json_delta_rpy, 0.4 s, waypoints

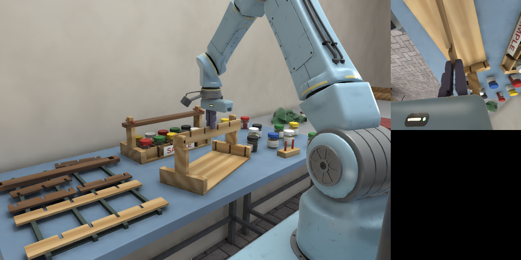R 544 -149 157, 0 0 -100, 100 3 0, 5. Base. Camera -94 486 383, 72 -64 -26, -67 -75 0

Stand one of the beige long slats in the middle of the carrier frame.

{"arm": {"position": {"x": 0.0, "y": 0.7, "z": -54.5}, "rotation": {"roll": -0.1, "pitch": -0.1, "yaw": -0.1}, "grip": 0.00}}
